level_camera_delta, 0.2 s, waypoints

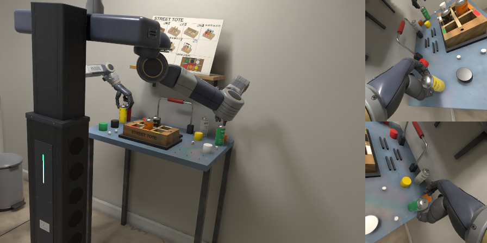R 233 327 1358, 0 100 0, -26 0 97, 59, tips 15 10 124, 24 84 125, 6 84 125, -10 40 66, -21 40 59. L -313 361 1600, 0 100 0, -100 0 9, 38, tips 15 -19 124, 24 -72 125, 6 -73 125, -10 -40 65, -21 -39 59. Base. Camera 460, 3 25 97, 99 -11 0

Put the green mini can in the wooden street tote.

R500500500t500500500i500500500m500500500r500500499l500500500 L508473485500498500484t502474494i499513497m499512496r500500497l501499498 B500500500
